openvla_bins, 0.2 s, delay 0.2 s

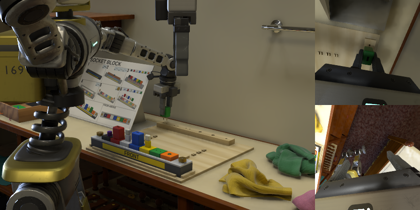R 41 -76 842, 0 97 24, 0 24 -97, 110. L 32 26 1936, -7 94 32, 71 -18 68, 25. Base. Camera 1361, 0 -97 -24

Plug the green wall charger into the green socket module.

128 128 128 128 128 128 255 128 130 101 129 178 139 3 128 128 128
